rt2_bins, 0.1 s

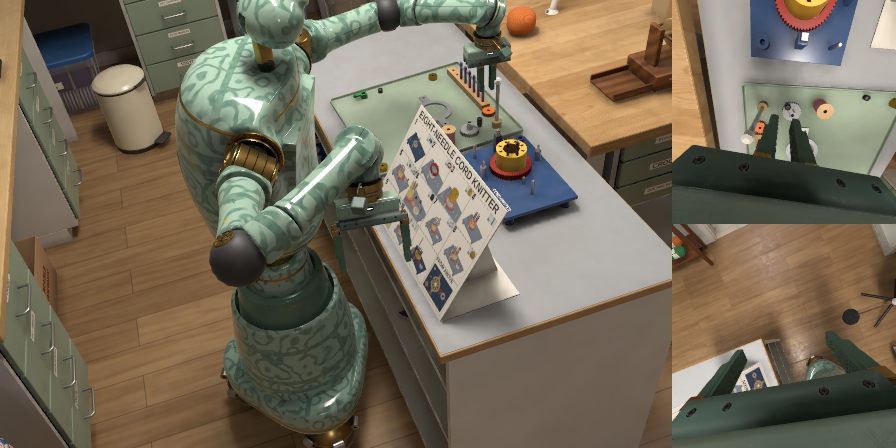R 345 -399 283, 10 -40 -91, -96 -26 1, 110. L 561 342 175, 0 -2 -100, -96 -29 0, 17. Base. Camera 512 -1316 1241, -18 71 -68, 98 13 -12

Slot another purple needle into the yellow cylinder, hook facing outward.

0 128 128 128 128 128 128 0 123 149 126 128 127 96 216 128 128 128
